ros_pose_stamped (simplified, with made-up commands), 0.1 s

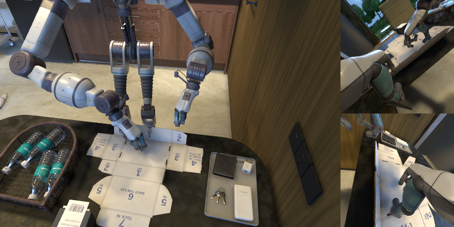R 575 121 21, 0 0 -100, 62 78 0, 32, tips 23 22 136, 24 94 138, 8 55 93. L 456 335 75, 8 -4 -100, -95 29 -9, 25, tips 24 -27 133, 25 -90 135, 8 -54 92. Base. Camera 1261 335 910, -72 -5 -70, -7 100 0
right_pose: {position: {x: 0.5749, y: 0.1213, z: 0.0214}, orientation: {x: -0.330, y: -0.944, z: -0.002, w: 0.002}}
right_gripper: {position: 0.0320}
right_thumb: {thumb_x: 0.0234, thumb_y: 0.0220, thumb_z: 0.1356}
right_index: {index_x: 0.0238, index_y: 0.0942, index_z: 0.1377}
right_middle: {middle_x: 0.0085, middle_y: 0.0547, middle_z: 0.0931}
left_pose: {position: {x: 0.4556, y: 0.3351, z: 0.0754}, orientation: {x: -0.596, y: 0.802, z: -0.040, w: 0.021}}
left_gripper: {position: 0.0249}
left_thumb: {thumb_x: 0.0241, thumb_y: -0.0266, thumb_z: 0.1334}
left_index: {index_x: 0.0248, index_y: -0.0897, index_z: 0.1348}
left_middle: {middle_x: 0.0082, middle_y: -0.0543, middle_z: 0.0921}
base: {forward: 0.0000, left: 0.0000, turn_left: 0.000}

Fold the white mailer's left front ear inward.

right_pose: {position: {x: 0.5632, y: 0.1241, z: 0.0174}, orientation: {x: -0.387, y: -0.922, z: 0.003, w: 0.001}}
right_gripper: {position: 0.0326}
right_thumb: {thumb_x: 0.0243, thumb_y: 0.0221, thumb_z: 0.1364}
right_index: {index_x: 0.0234, index_y: 0.0942, index_z: 0.1376}
right_middle: {middle_x: 0.0085, middle_y: 0.0549, middle_z: 0.0927}
left_pose: {position: {x: 0.4329, y: 0.3639, z: 0.0447}, orientation: {x: -0.593, y: 0.799, z: -0.084, w: 0.051}}
left_gripper: {position: 0.0267}
left_thumb: {thumb_x: 0.0240, thumb_y: -0.0253, thumb_z: 0.1332}
left_index: {index_x: 0.0244, index_y: -0.0908, index_z: 0.1346}
left_middle: {middle_x: 0.0081, middle_y: -0.0544, middle_z: 0.0927}
